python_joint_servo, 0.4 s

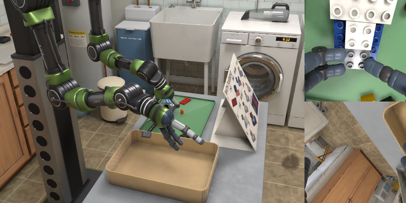R joints 18 6 105 -4 -29 -153, 676 -381 1058, 72 1 -69, -59 53 -60, 126, tips 0 -75 146, 12 74 147, -12 74 147. L joints -25 -9 103 -27 -61 -138, 453 96 843, 4 0 -100, 98 19 4, 21, tips 0 19 128, 12 -19 130, -12 -19 130. Torso joints 712. Base. Camera 871 -1201 1676, -30 82 -49, 94 33 -3
right.servo_j([0.310, 0.107, 1.827, -0.065, -0.507, -2.672])
right.gripper.move(0.126)
right.move_thumb(0.000, -0.075, 0.146)
right.move_index(0.012, 0.074, 0.147)
right.move_middle(-0.012, 0.074, 0.147)
left.servo_j([-0.442, -0.152, 1.795, -0.468, -1.060, -2.401])
left.gripper.move(0.021)
left.move_thumb(0.000, 0.019, 0.128)
left.move_index(0.012, -0.019, 0.130)
left.move_middle(-0.012, -0.019, 0.130)
torso.move(0.712)
base.move(0.000, 0.000, 0.000)

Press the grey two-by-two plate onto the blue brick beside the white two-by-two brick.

left.servo_j([-0.439, -0.152, 1.780, -0.470, -1.045, -2.395])
left.gripper.move(0.006)
left.move_thumb(0.000, 0.016, 0.127)
left.move_index(0.012, -0.017, 0.130)
left.move_middle(-0.012, -0.018, 0.130)
